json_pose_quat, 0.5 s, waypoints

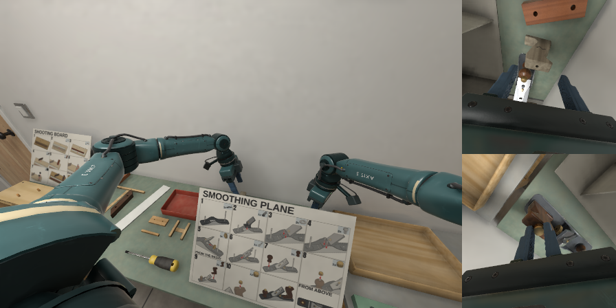R 588 -42 124, 0 -1 -100, -95 32 0, 17. L 537 252 148, 9 -33 -94, 96 27 0, 70. Base. Camera 108 44 599, 74 42 -53, 49 -87 0
{"right": {"position": [0.588, -0.042, 0.124], "rotation": [0.001, 0.583, -0.813, 0.003], "gripper": 0.017}, "left": {"position": [0.537, 0.252, 0.148], "rotation": [0.136, 0.595, 0.785, -0.105], "gripper": 0.070}, "base": [0.000, 0.000, 0.000]}

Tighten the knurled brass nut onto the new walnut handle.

{"right": {"position": [0.588, -0.042, 0.126], "rotation": [0.000, 0.706, -0.709, 0.001], "gripper": 0.032}, "left": {"position": [0.537, 0.251, 0.148]}}
